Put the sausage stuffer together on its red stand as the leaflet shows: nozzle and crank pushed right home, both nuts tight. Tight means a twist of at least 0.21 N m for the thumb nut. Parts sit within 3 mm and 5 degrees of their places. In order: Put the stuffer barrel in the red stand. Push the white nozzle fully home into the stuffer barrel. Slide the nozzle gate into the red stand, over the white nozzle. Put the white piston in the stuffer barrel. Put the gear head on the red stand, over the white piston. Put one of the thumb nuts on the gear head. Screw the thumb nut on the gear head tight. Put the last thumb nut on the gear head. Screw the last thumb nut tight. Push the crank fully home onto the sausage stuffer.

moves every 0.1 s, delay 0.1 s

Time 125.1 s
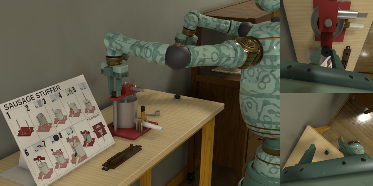C518 R560628819475596509592521532071e645591809 L477634669500600500573499432030e535582626

L500500501500550500500
L500500501500531500500
L500500501501511500500
hold
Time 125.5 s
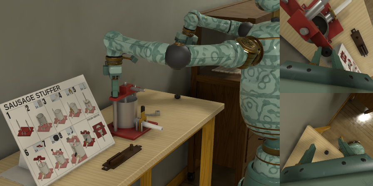C518 R560628819475596509592521532071e645591809 L477634669500600500512500401030e534582626

hold
L501500500500499500510
hold
hold
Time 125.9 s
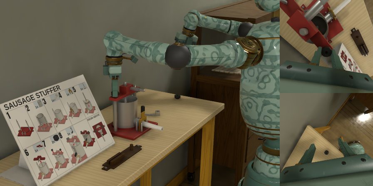C518 R560628819475596509592521532071e645591809 L477634669500600500512499401040e534582626

hold
L500499500501496500500
L500499500500477500500
L501499499500457500500
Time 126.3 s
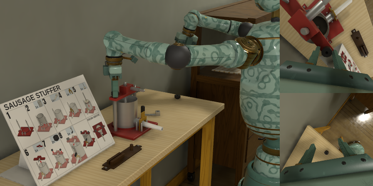C518 R560628819475596509592521532071e645591809 L477634669501600500519500402040e534582626

L501499499500446501500
L501500499500444501500
L501500499500442500500
L501500500501442500500
